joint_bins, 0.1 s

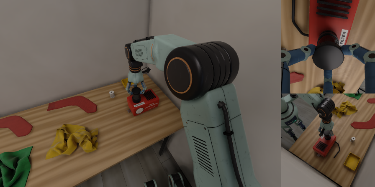R joints -11 26 77 -2 67 -160, 538 109 182, 0 0 -100, -99 13 0, 49, tips 0 -33 146, 28 18 146, -28 16 146. Torso joints 208. Camera 55 193 657, 68 -16 -72, -23 -97 0

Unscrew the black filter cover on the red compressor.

128 128 129 127 127 123 63 128 116 133 142 137 137 114 136 137 128
